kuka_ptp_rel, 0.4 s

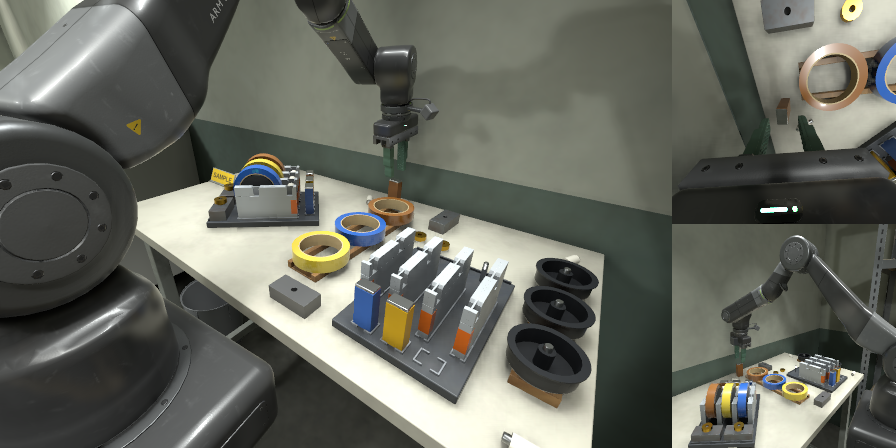R joints -5 56 61 -3 57 109, 720 -17 99, 12 -3 -99, -97 21 -12, 40. Torso joints 463. Base. Camera 21 -290 331, 75 47 -46, 54 -84 1

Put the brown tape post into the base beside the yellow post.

PTP_REL {A1 0.26, A2 2.35, A3 0.02, A4 0.49, A5 -2.42, A6 0.12}
